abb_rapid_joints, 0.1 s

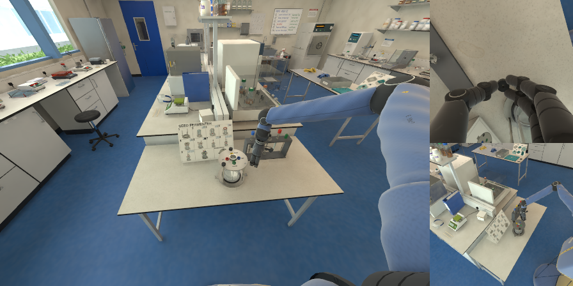R joints 100 45 -126 96 -60 3 -7, 775 -369 899, 1 0 -100, -84 54 -1, 12, tips 0 -18 176, 15 18 178, -15 17 178. Torso joints 817. Base. Camera 142 -18 1642, 76 -9 -65, -12 -99 0
MoveAbsJ [99.5,45.0,-126.0,96.1,-60.0,3.0,-7.4], vmax, fine, tool0;
g_MoveTo 12.2;
Set_thumb [0.0,-17.5,175.7];
Set_index [15.2,17.6,177.7];
Set_middle [-15.2,16.7,177.6];
Set_torso [817.0];
Set_base [0.0,0.0,0.0];

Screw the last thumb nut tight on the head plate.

MoveAbsJ [101.8,45.3,-124.5,98.8,-63.5,3.9,-26.4], vmax, fine, tool0;
g_MoveTo 0.0;
Set_thumb [0.0,-6.6,171.7];
Set_index [15.2,7.7,173.8];
Set_middle [-15.2,7.7,174.7];
Set_torso [815.9];
